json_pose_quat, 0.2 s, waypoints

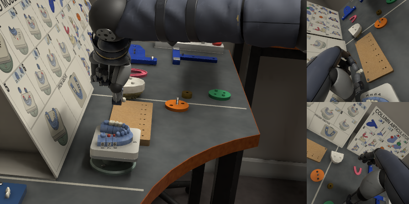R 439 50 241, 0 0 -100, 100 0 0, 96, tips 15 -12 123, 21 106 124, 4 106 125, -13 107 122, -28 104 102. L 553 344 86, 0 -3 -100, -20 98 -3, 0, tips 18 -38 106, 18 -58 107, 7 -45 64, -10 -42 57, -22 -41 52. Camera 361 1225 472, 13 -91 -39, -98 -17 9
{"right": {"position": [0.439, 0.050, 0.241], "rotation": [0.000, -0.707, -0.707, 0.000], "gripper": 0.096, "thumb": [0.015, -0.012, 0.123], "index": [0.021, 0.106, 0.124], "middle": [0.004, 0.106, 0.125], "ring": [-0.013, 0.107, 0.122], "little": [-0.028, 0.104, 0.102]}, "left": {"position": [0.553, 0.344, 0.086], "rotation": [0.000, -0.102, 0.995, -0.016], "gripper": 0.000, "thumb": [0.018, -0.038, 0.106], "index": [0.018, -0.058, 0.107], "middle": [0.007, -0.045, 0.064], "ring": [-0.010, -0.042, 0.057], "little": [-0.022, -0.041, 0.052]}}

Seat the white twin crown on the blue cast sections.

{"right": {"position": [0.439, 0.049, 0.241]}, "left": {"position": [0.549, 0.394, 0.087], "rotation": [0.002, -0.156, 0.988, -0.006], "gripper": 0.001, "thumb": [0.018, -0.041, 0.105], "index": [0.018, -0.056, 0.106], "ring": [-0.011, -0.042, 0.057], "little": [-0.021, -0.041, 0.052]}}
